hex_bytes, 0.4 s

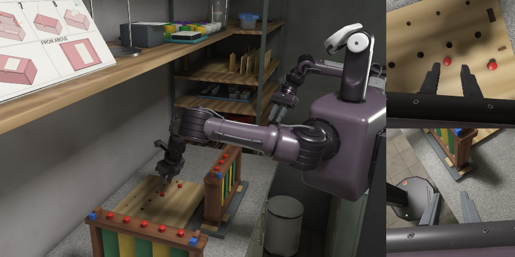R 358 533 1458, -47 79 -40, -65 0 76, 30. L -115 735 1261, -26 93 26, 71 0 71, 32. Base. Camera 828, 0 37 93, 100 0 0

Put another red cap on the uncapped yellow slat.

800800800800800800B908307AB8FA7EA814824B53800800800
